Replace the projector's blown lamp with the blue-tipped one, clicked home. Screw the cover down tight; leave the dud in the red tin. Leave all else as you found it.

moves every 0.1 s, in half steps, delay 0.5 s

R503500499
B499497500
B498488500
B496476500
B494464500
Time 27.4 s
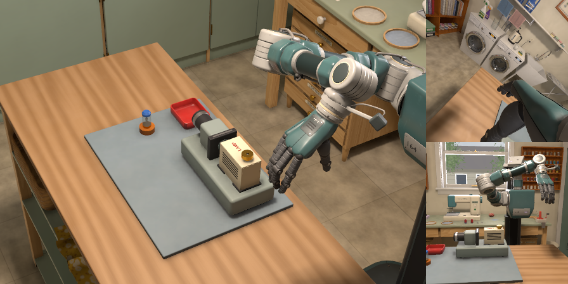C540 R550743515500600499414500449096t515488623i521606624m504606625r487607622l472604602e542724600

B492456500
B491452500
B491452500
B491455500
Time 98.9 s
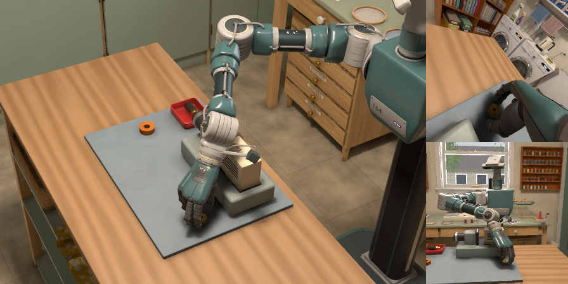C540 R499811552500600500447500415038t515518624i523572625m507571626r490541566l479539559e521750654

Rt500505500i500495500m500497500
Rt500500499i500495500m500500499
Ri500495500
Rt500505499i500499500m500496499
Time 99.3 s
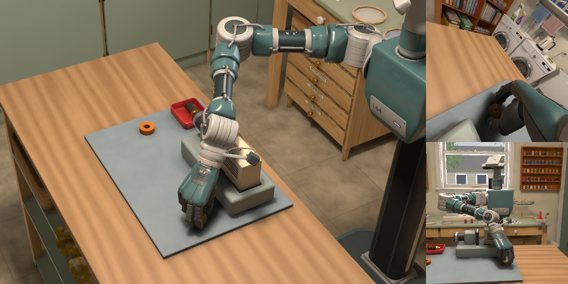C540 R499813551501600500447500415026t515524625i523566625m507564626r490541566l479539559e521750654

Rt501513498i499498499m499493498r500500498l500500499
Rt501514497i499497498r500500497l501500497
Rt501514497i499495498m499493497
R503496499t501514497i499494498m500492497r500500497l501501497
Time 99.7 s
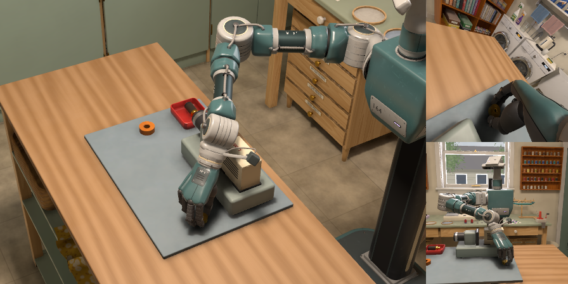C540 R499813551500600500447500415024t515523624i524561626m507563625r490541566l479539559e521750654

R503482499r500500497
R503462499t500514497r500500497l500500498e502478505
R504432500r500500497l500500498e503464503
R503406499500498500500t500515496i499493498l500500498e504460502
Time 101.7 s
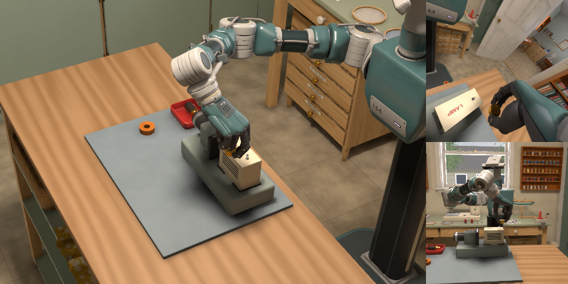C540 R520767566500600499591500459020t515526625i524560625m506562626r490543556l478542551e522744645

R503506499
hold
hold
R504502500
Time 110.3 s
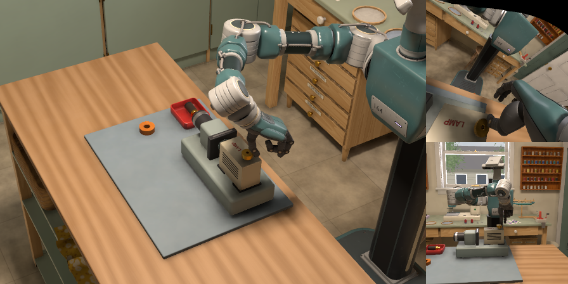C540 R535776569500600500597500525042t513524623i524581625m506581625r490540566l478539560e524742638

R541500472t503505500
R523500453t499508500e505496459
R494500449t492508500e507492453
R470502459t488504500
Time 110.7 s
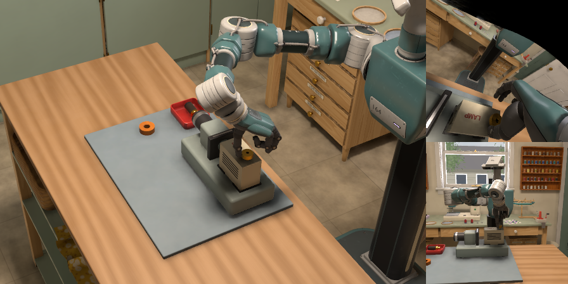C540 R532777578500600499597500525059t511506624i524581625m506581625r490540566l478539560e522743647

R454504485t484493501
R450506511t483483502
R459506519t487475502
R473506512t496469503
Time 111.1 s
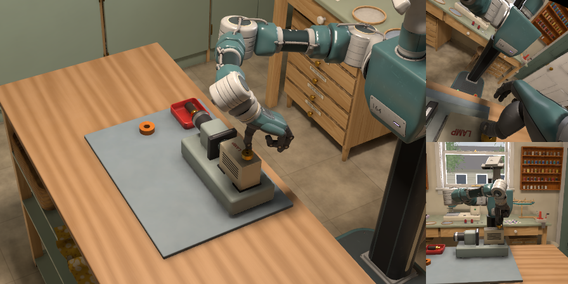C540 R538777574500600500597500523051t531514624i524581625m506581625r490540566l478539560e523742641

Rt503470502
Rt510482501
Rt509502501
Rt508510501
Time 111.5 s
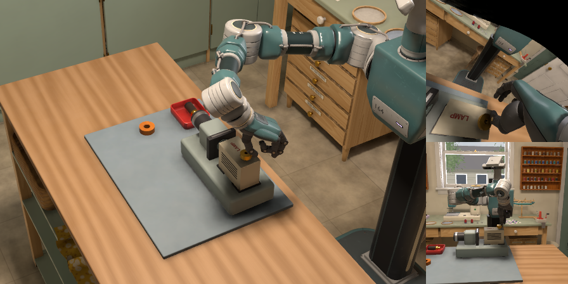C540 R532776571500600499597500525032t506534620i524581625m506581625r490540566l478539560e523742639

R503498497t505511501
hold
R509500510t501503500
R521498531
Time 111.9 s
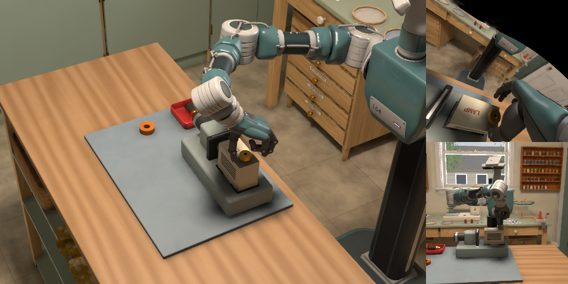C540 R528777573500600500597500525065t508501623i524581625m506581625r490540566l478539560e523743640

R535498535t501503500e495500541
R548498519t500506500e498498525
R546498489e501498494
R531500463t500501500e504498467
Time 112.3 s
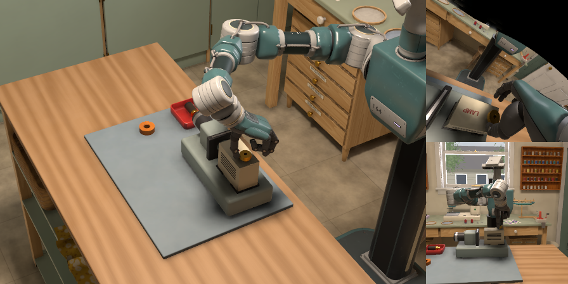C540 R529777573500600500597500525054t515511624i524581625m506581625r490540566l478539560e523743641

R505500454t500499500
R477500462
R461500485
R453502512t499491500
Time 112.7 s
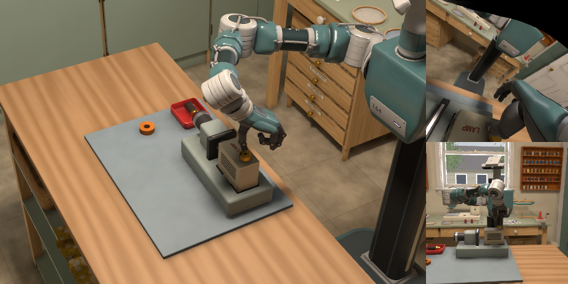C540 R536777578500600499597500525052t515514624i524581625m506581625r490540566l478539560e522742646

R465502535t503488501
R490502552t509487501e493500547
R520500550t515495502e493498545
R547498527t514505501e497500527
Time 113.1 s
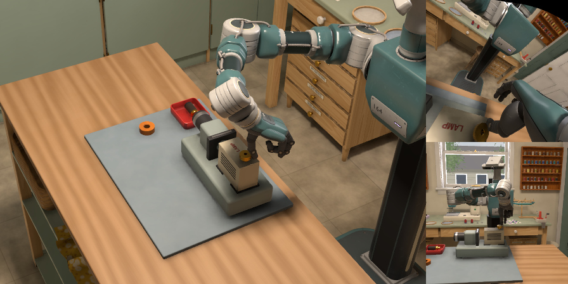C540 R536777570500600500597500525044t514521624i524581625m506581625r490540566l478539560e524742638

R550498491t505506500
R532500462t499506500
R503502453t496504500
R476500461t495502500
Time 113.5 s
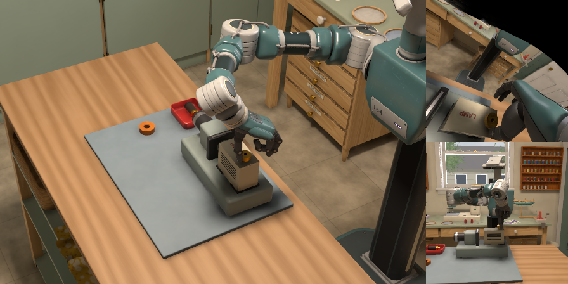C540 R531777576500600500597500525062t511503624i524581625m506581625r490540566l478539560e522742646

R460502482t494496500
R454502511t496490501e499498502
R466502538t500487501e494498528
R489502554t506486501e492502549
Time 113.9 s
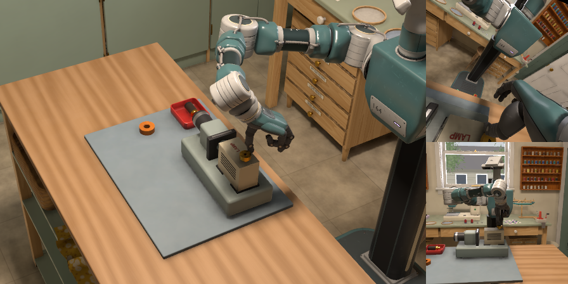C540 R539777574500600500597500525052t520514624i524581625m506581625r490540566l478539560e523742641

R518500549t514493501e493502545
R544498528t517504502
R551498494t509508501
R534500462t503507500
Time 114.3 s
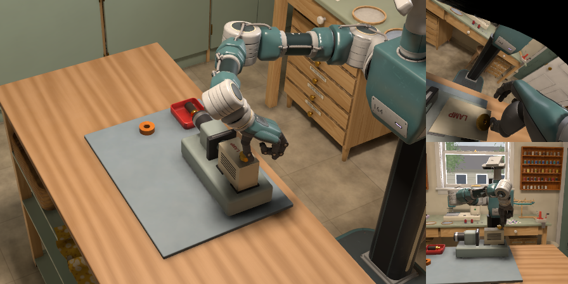C540 R532777570500600499597500525047t504519623i524581625m506581625r490540566l478539560e523742640

R505502454t498505500
R476502461t494503500
R457502483t492497500e504496476
R451502512t494490500
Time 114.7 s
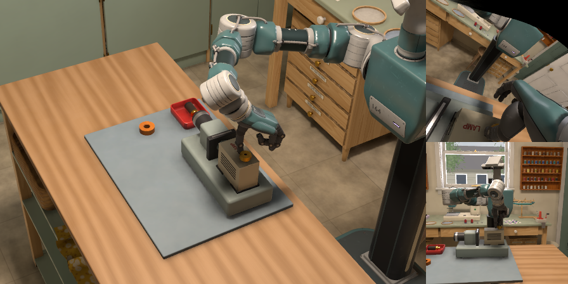C540 R536777579500600499597500525059t517506624i524581625m506581625r490540566l478539560e522742646

R458502526t499486501
R472502520t506485502
R488500512t512491501
Rt508498500
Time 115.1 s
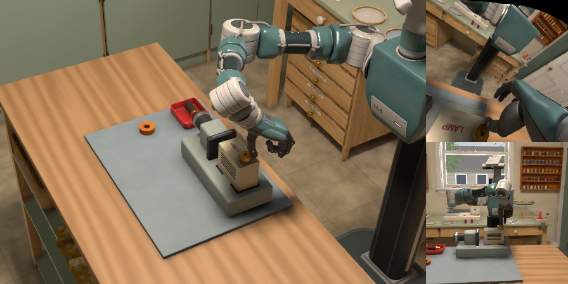C540 R536777570500600500597500525042t516523624i524581625m506581625r490540566l478539560e524742638

Rt503503500
Rt500505500
hold
R509500510
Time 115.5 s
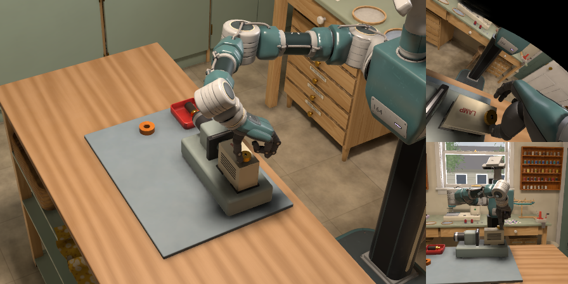C540 R528777572500600500597500525056t511509624i524581625m506581625r490540566l478539560e523742640

R521500531t499502500
R535498535
R548498519t500506500e498498525
R546500489t500505500
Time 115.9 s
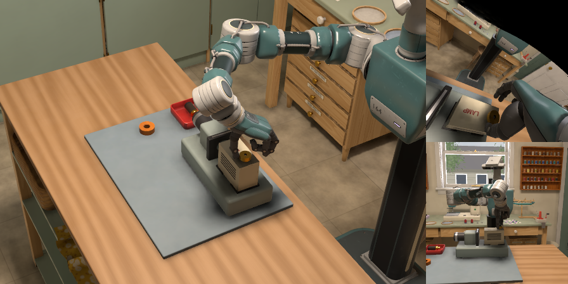C540 R529777573500600500597500525054t516511624i524581625m506581625r490540566l478539560e523742640

R530500465t500502500
R504500456t500500501
R477500462t500499500
R461500483t499496500
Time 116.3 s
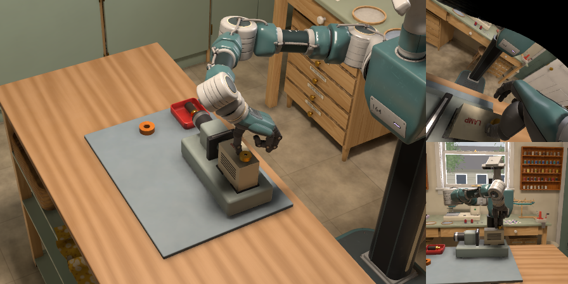C540 R533777578500600499597500525054t515511624i524581625m506581625r490540566l478539560e522742647

R456502511t499491500
R466502538t502487501e494500528
R490502552t509485501e493498547
R513502549t516485502e493500545
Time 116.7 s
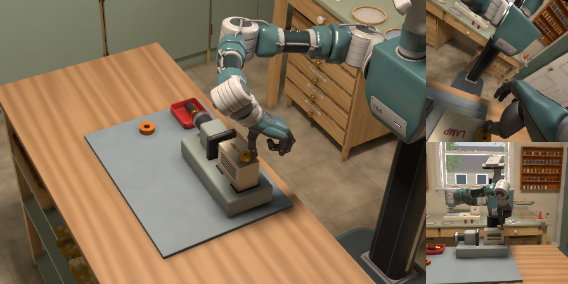C540 R538777571500600500597500525047t516519624i524581625m506581625r490540566l478539560e523742639

R535502535t523496503e496502533
R544500508t529505503e499502506
R536498477t523511501e503500473
R512498453t510512500e506496450
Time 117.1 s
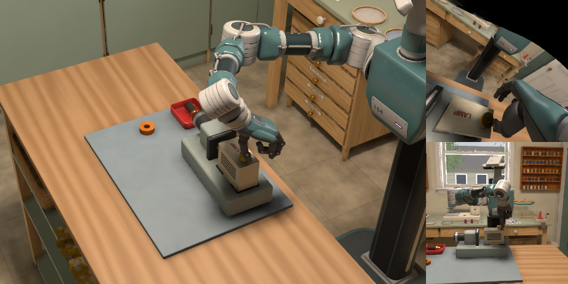C540 R532777572500600499597500526049t498517622i524581625m506581625r490540566l478539560e523742642

R480500450t500512500
R462500472t490510500
R456500505t484504501
R465500520t485502501
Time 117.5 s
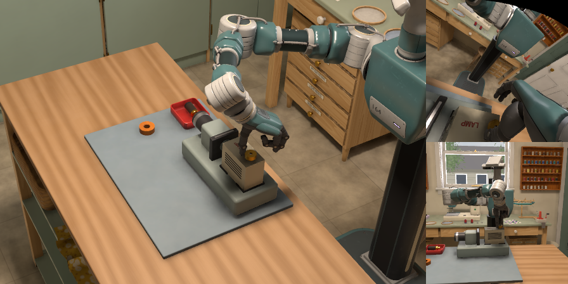C540 R537777577500600499597500525063t522502624i524581625m506581625r490540566l478539560e523742644

Rt489499501
Rt491497501
R502500501
hold
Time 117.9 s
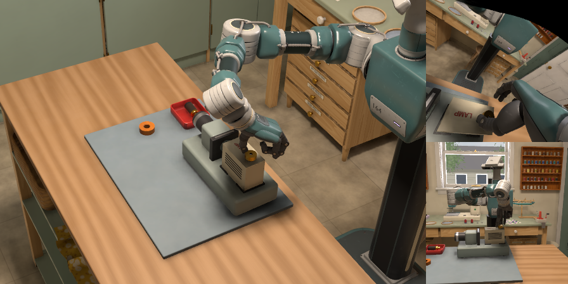C540 R532777570500600500597500524051t531515623i524581625m506581625r490540566l478539560e523742638

hold
hold
hold
hold
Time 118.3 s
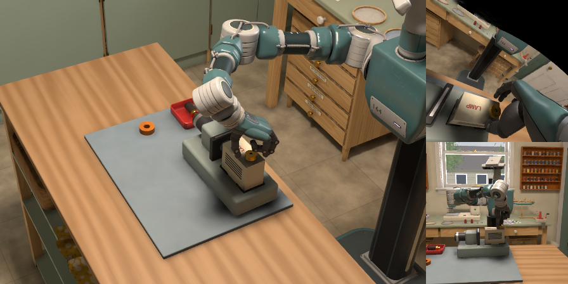C540 R529777572500600500597500525051t516514624i524581625m506581625r490540566l478539560e523743640

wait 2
Rt500506500i500494500m500495500
R504500495t500511500i500489500m500489500
R503500493t500512500i500488500m500488500
Rt500511500i500489500m500488500
R503500499t500508500i500492500
Rt500506498i500497499m500497499l501500499
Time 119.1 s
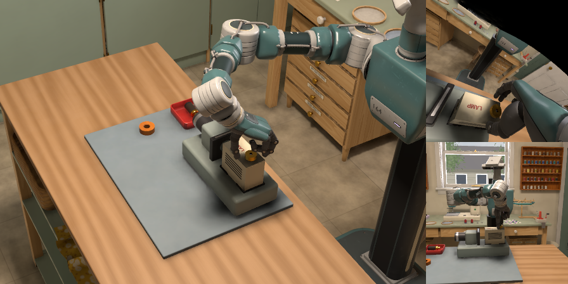C540 R528777573500600500597500525052t515514625i524580625m506580625r490540566l478539560e523743640

Rt501515495i499495498m500494497r500500497l501501498
Rt503524491i498491497m499489495l501500497
R504498500500502500500t503524491i499491497m499488495r500500497l501500497
R504498500t501517495i499493499m500490497r500500497l501500498
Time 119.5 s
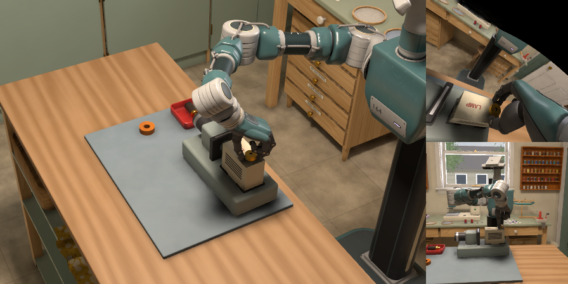C540 R528778572500600500597500525024t515527625i524566625m506566625r490540566l478539560e523743639

R504498500500504500500t501517495i499493498r500500497l500500498
R504498500502508501500t502520493i499491497m500489496r500500497l500500498
R504500500502518501500i499492497r500500497l500500498
R504498500500536500500t502518494i499494498m499491496l500501498e495498526
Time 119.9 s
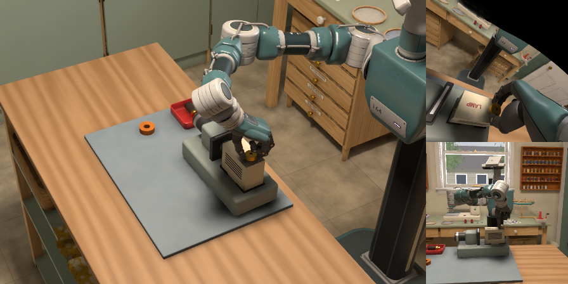C540 R528778572500600500597500525020t515530624i523564624m506565625r490540563l479539557e523743639

R503498499500548500500t502517495i499495499r500501498l500501498
R503498499500554500500t504520494i499494498m500490496
R503498497500558500500t506522493i498492498m500488496r499501498l500501499e498498556
R503498497497558501500t507524491i498491497m499487495r499501499l500501499
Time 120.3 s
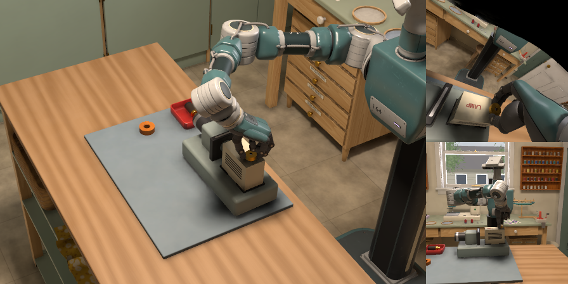C540 R528778572500600500598500519020t515529624i524563624m506565625r490540560l479539554e523743640

R503498497497550501500
R503498497500534500500r500502499l500501499
R502498496500522500500t509524492
R503500497500492500500
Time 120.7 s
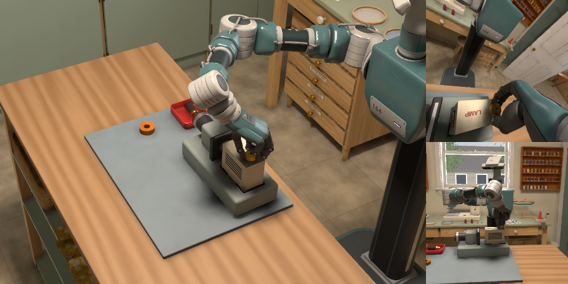C540 R528778572500600501599500483019t512530624i524563624m507565625r490541557l479540552e522742651

hold
hold
hold
hold
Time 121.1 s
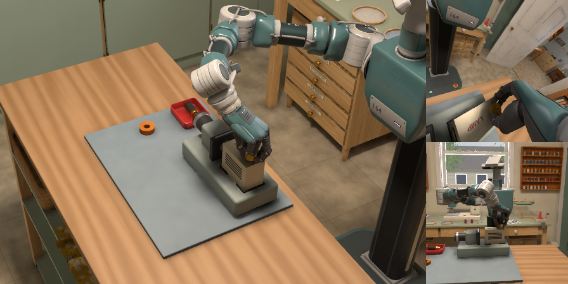C540 R528778572500600500588500453019t511530623i524562624m506565625r490543556l478542551e522742658

Rt509526490i498490496m500487494
R503500497499502502500i498490497
R504500495499510502500
R504498495499524502500t509526490
R503498497500530500500
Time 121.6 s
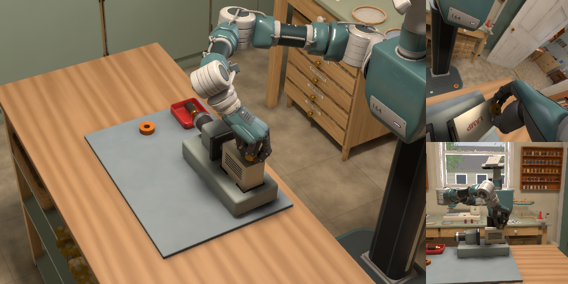C540 R528778572500600500591500458019t513530624i524562624m505564625r490543556l478542551e522743656

R503500497500524500500e502494520
R503500499500498500500
Rt511526490i497490496
hold
hold
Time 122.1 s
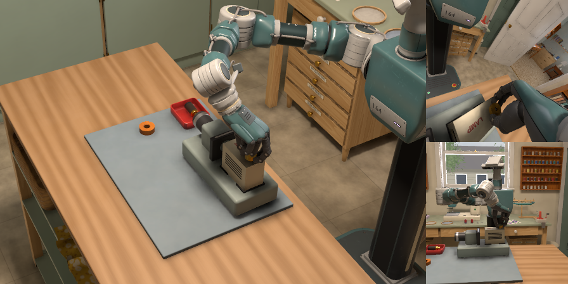C540 R529778572500600500585500448019t513529624i525562624m506564625r490543556l478542551e522743660

hold
Rt510524491i498490497m500488495
R503498497t505511497i499496499m500495498
R503492497t500499500i500501500m499500500
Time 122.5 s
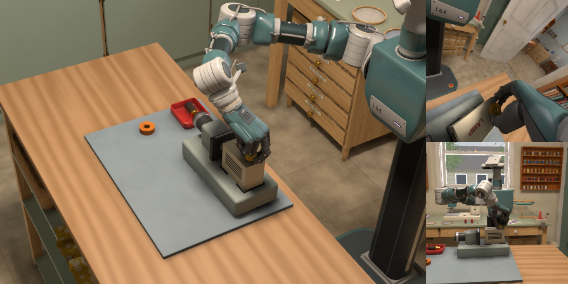C540 R529778572500600500585500447019t513530624i524562624m506564625r490543556l478542551e522742660

R503482499m500501500
R503464499t500499500i500502500m500502500
R504448500t500499500i500501500m500503500
R504430500t501494500i500506500m500506500r500498502l500499502
R502418501t501489500i500512500m500511500r500497504l500499503
R503420499t501486500i499516500m501514500r500498507l501498506
R503434499t501489500l501499504e508466486
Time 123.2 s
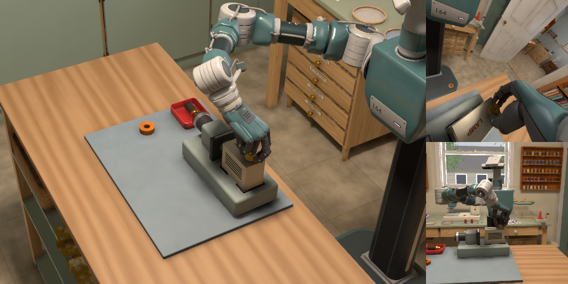C540 R529775572500600500585500447022t513527624i524564625m506565625r490543556l478542551e522741659

R503452499r500500503l500500503
R503468499i500502500r500500502l500500502
R503484499r500500502
Ri500500501r500500502
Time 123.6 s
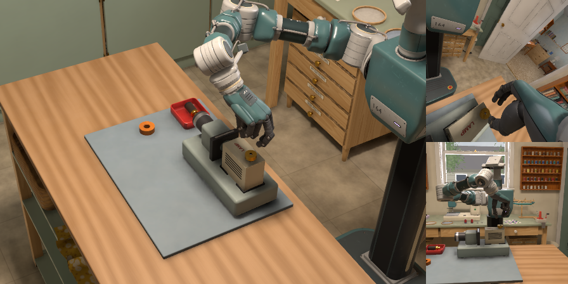C540 R529760572500600500585500447039t514520624i524573625m506574625r490541559l478541553e523734656

Rr500500502l501500501
hold
hold
Rl500499501
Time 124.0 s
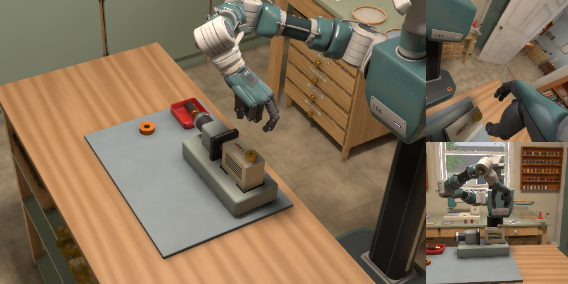C540 R529750572500600500585500447056t515511624i524582625m506582625r490540564l478540558e525730655

hold
hold
hold
hold
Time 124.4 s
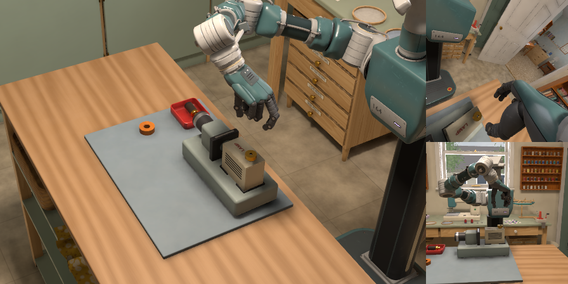C540 R529750572500600500585500447056t515511624i524582626m506582625r490540566l479540559e525730655

hold
hold
hold
hold
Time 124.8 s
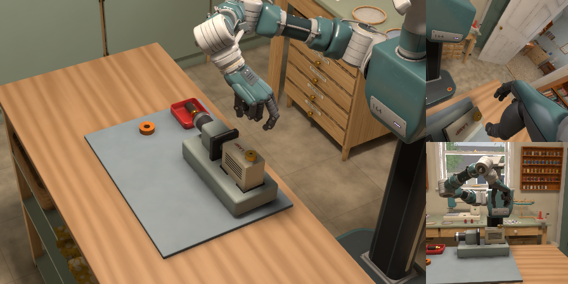C540 R529750572500600500585500447056t515511624i524582626m506582625r490540566l479539560e525730655

done
